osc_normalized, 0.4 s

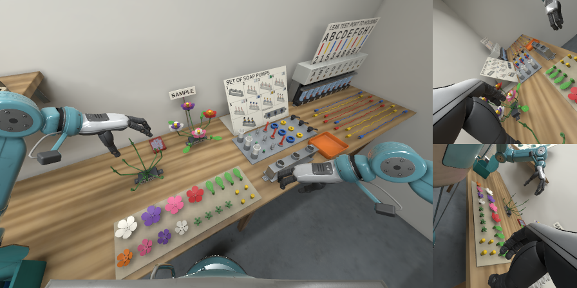R 346 -237 163, 9 7 -99, 27 96 9, 40, tips 15 20 124, 21 74 125, 4 74 125. L 446 257 258, 17 -9 -98, -65 74 -18, 92, tips 15 7 124, 21 -100 126, 4 -100 126. Base. Head 0 48. Camera 146 0 585, 67 0 -74, 0 -100 0

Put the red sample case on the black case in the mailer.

[0.000, 0.000, 0.000, 0.000, 0.000, 0.000, 0.18, 0.000, 0.000, 0.000, 0.000, 0.000, 0.000, 0.000, 0.000, 0.000, 0.000, 0.000, 0.000, 0.000, 0.000, 0.000, -0.92, 0.000, 0.000, 0.000, 0.000, 0.000, 0.000, 0.000, 0.000, 0.000, 0.262, 0.025, -0.270, 0.000, 0.000]
